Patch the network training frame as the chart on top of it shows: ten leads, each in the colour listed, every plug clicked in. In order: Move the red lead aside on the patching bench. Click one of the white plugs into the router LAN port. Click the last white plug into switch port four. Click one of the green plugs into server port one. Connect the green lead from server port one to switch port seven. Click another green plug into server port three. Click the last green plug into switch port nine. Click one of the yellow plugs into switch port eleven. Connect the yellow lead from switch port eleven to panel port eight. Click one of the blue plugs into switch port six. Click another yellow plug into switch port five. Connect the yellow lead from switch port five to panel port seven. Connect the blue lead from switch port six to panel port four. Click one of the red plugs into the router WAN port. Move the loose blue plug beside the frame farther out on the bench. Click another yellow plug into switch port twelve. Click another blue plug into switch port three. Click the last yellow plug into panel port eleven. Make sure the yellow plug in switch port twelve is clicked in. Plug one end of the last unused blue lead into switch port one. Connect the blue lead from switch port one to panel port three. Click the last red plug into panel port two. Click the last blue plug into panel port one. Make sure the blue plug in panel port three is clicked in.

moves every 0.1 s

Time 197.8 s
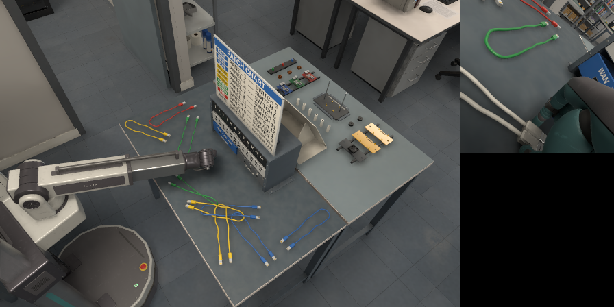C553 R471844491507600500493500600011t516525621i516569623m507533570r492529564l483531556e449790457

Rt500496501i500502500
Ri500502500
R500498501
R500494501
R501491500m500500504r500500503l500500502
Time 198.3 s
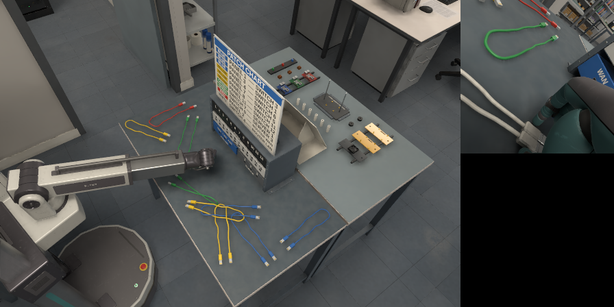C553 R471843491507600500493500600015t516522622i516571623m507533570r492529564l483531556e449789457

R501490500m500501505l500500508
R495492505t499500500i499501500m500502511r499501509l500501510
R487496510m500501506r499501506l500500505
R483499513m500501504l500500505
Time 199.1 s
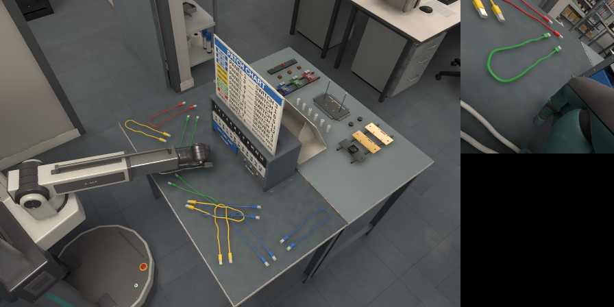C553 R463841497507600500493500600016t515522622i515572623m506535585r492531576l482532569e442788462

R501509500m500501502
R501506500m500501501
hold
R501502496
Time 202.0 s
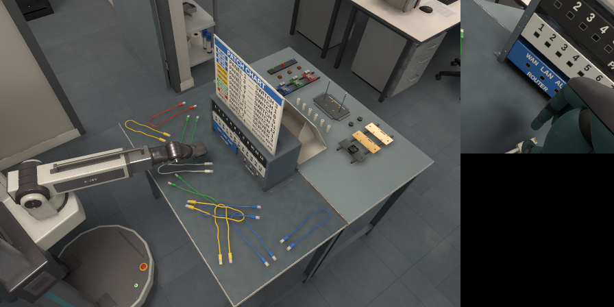C553 R461826492508599514578485561004t515531621i516565622m506536586r491531577l482532570e417779455

R497502502509538501500t501511496i502488497m500498496r500499496l501499497
R498502503510538500500t500497501i500503501m500500501r500500501l500500501
R497503503511538500500t499492502i499508501l500501502
R497503502511538500500
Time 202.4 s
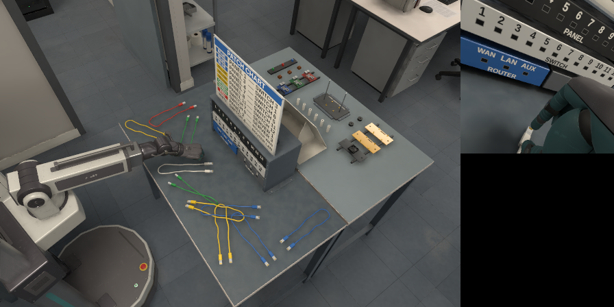C553 R460827493517596524598481506005t515530621i516566623m506536586r491531578l481532570e404782463

R498502502511538500500
R498502502510538499500
R497503502509539498500
R497503503509539497500
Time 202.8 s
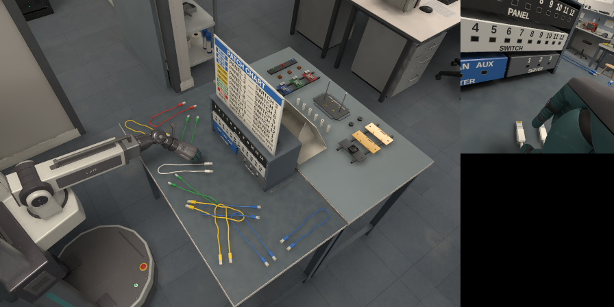C553 R459828494532591526585484449009t515528622i516567623m506536587r491531578l482532570e398784476

R496504504509539496500
R496506505508538497500
R497508505509538498500
R497510505509538498500
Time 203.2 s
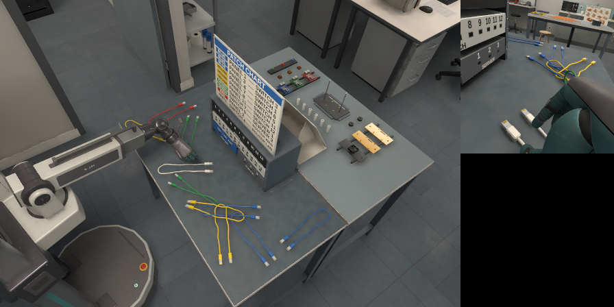C553 R457830495549586516542493410009t515528622i516567623m506536587r491531578l482532570e399787492

R498509504508534499500
R499507504506528500500
R500504502503516500500
hold
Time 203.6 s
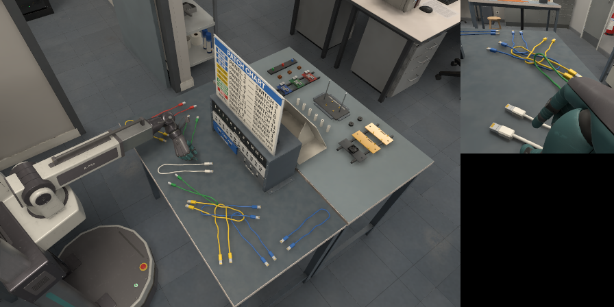C553 R457832496554584506511500401009t515528622i516567623m506536587r491531578l482532570e405789503

R500501500500501501500
hold
R503501500
R511506498500501500500
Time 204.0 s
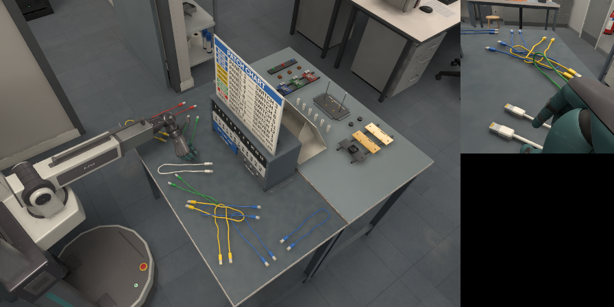C553 R457833496553585506510500401009t515528622i516567623m506536587r491531578l482532570e406789504

R519512496500503500500
R523514496500503500500
R522514497500503500500
R517518497
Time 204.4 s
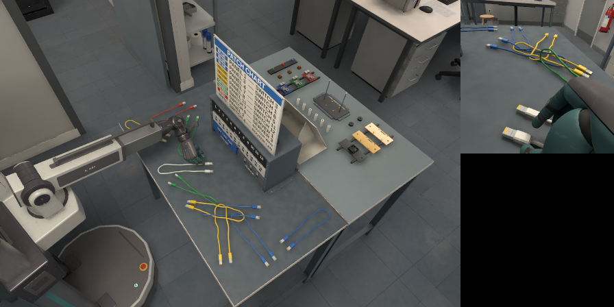C553 R467839494553585503506500400009t515528622i516567623m506536587r491531578l482532570e415794504

R512520498500501500500
R507514499500501500500
R502507500
R500503500
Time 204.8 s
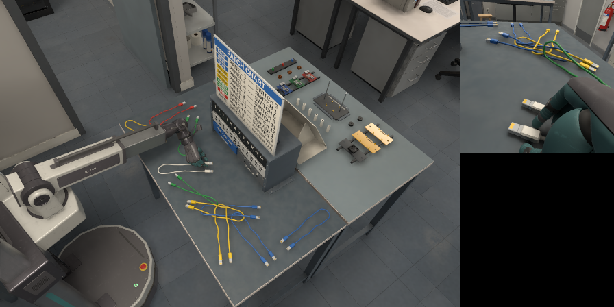C553 R469844494554584503505500400009t516528622i516567623m506536587r491531578l482532570e419799505

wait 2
Rt499503500
Rt499504500i500499500
hold
Rt499505500
Ri500499500
Rt499505500
Rt499506499i500499500
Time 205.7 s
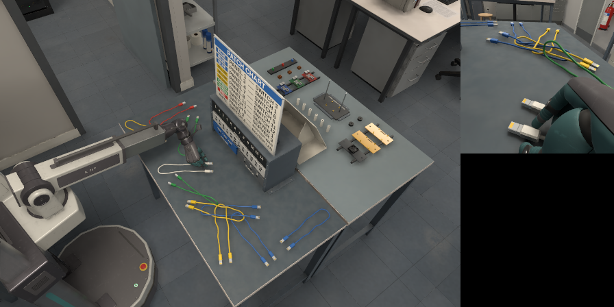C553 R469844494554584503505501400007t517529623i516566623m506536587r491531578l482532570e418799505

Ri500499500
Rt498507499i500498500
hold
Ri500497500
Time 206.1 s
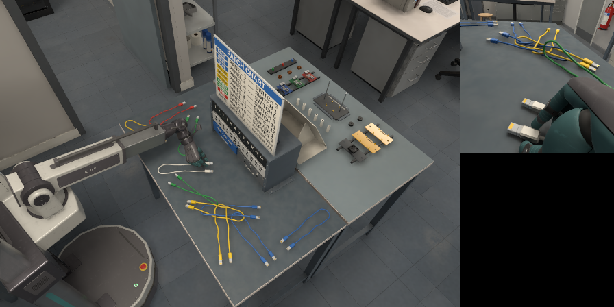C553 R469844494554584503505501400005t517531623i516564623m506536587r491531578l482532570e418799505

Rt498507499i500496499
Ri500495499
Rt498507499
Rt498508499i499503501
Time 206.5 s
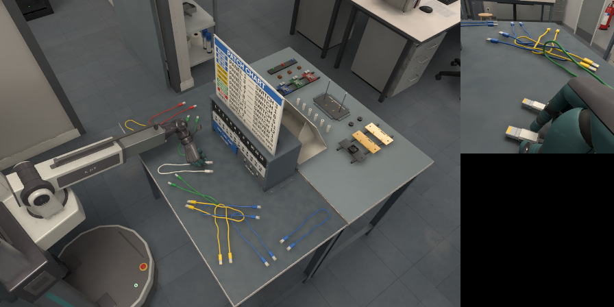C553 R469844494554584503505501400002t517531623i516560622m506536587r491531578l482532570e418798505

Rt498508499i499503501
Rt498509499i500499500
Rt498510498i501496499
Rt498511498i501495499
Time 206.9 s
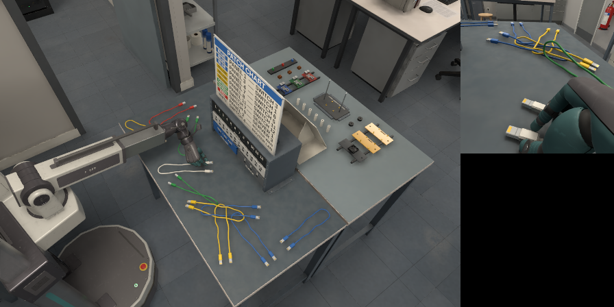C553 R469844494554584503505501400000t517533624i516561622m506536587r491531578l482532570e418798505

Rt498507497i500501500
Rt499518493i501490498m500499498r500499498l501500499
Rt501529486i504478492m500498496r500499496l501499496
Rt502534482i506469486m500498496l502499496
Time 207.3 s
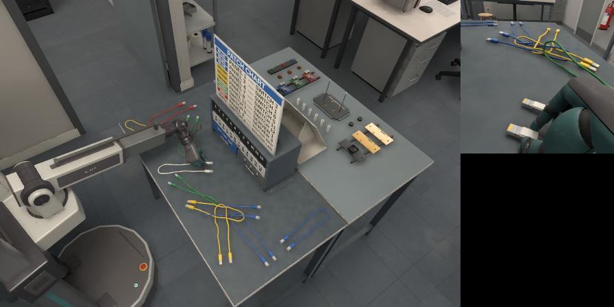C553 R469844494554584503505501400000t518536623i516560622m506535585r491531577l482532569e419799505

Rm500498496r500499496l502499496
R501504499i506470487m500498496r500499496l502500496
R501505499m500499496r500499496l501499496
R501503499m500499496r500499496l501499496
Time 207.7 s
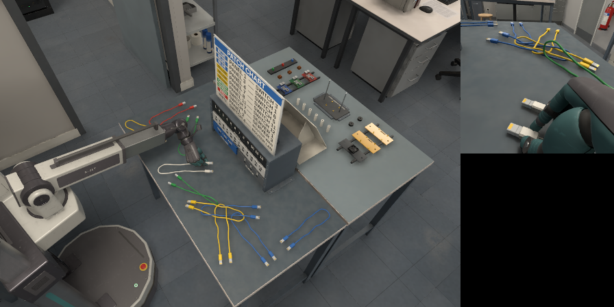C553 R469844494554584503505501400000t518537623i516559622m507533580r492530573l484531563e418799505

R502497499t501532483m500499496r500499496l500499496
R502488499m500499496r500499496
R501479500t501529485i505474489m500499496r500499496l500500498
R500477501t500521491i503482494m500499496r500500496l500501498
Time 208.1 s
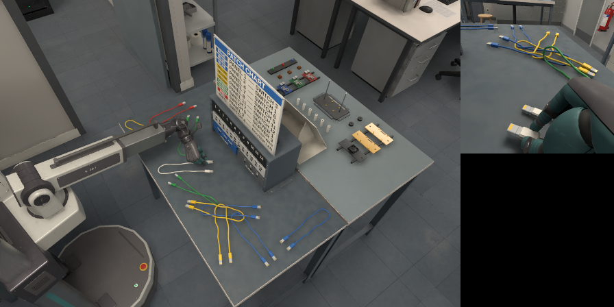C553 R469841494553585503505500400000t517537623i516559622m507532576r492528569l483530559e419794504

R500481501t499516494i502487496m500500496r500500496
R501488500t500516494i502486496l500501499
R501495500m500501498r500500497
Rm500501498
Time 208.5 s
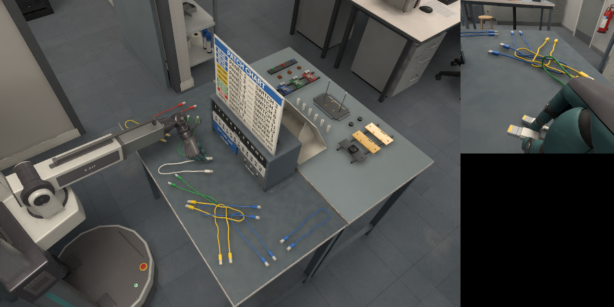C553 R469833494553585503505500400000t516536623i516560622m507532571r492528565l483531557e419790504

hold
hold
R503494508501493500500
R505488516503485500500
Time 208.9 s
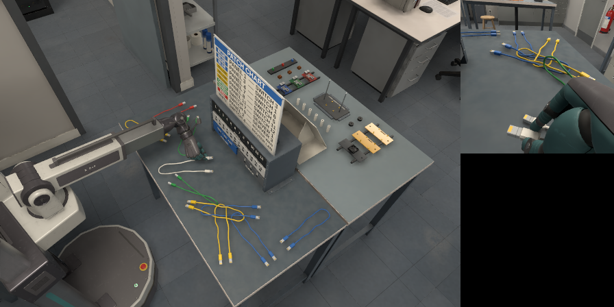C553 R469832495553585505509501400000t516536623i516560622m507533570r492528565l483531556e418789504

R507489521504481500500
R509492525505478500500t503520492i503483495r500501498
R511495528505476500500t503523490i503480493
R513499527505478500500t503526488i504477492
